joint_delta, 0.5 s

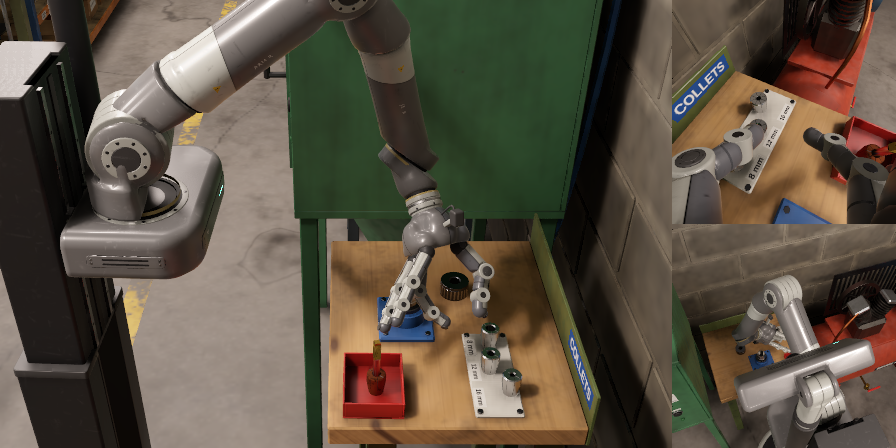R joints -8 48 17 117 -105 72 -130, 569 -5 123, 32 -67 -67, -90 -43 0, 44, tips 0 -35 176, 30 124 157, 0 32 178, -30 124 157. Torso joints 906. Camera 420 -1082 1028, -4 82 -56, 100 5 0

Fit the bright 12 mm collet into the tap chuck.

R496559471443437467505499t500500500i500501500m500500500r500500500
